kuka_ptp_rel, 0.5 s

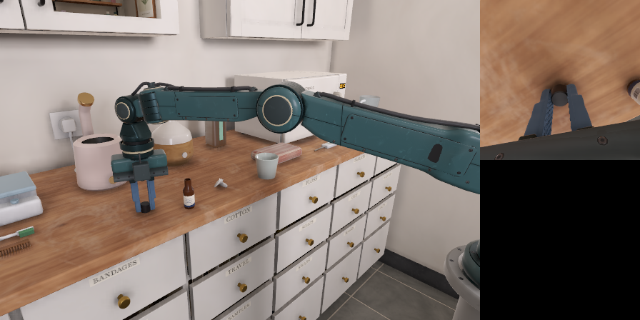R joints 20 73 27 0 80 -135, 629 -233 17, 0 0 -100, -91 -41 0, 20. Camera 383 370 350, 5 -94 -34, -100 -5 0

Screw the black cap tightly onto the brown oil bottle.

PTP_REL {A1 1.66, A2 -11.54, A3 12.22, A4 -0.74, A5 -0.91, A6 -7.98}
GRIP(1.3)
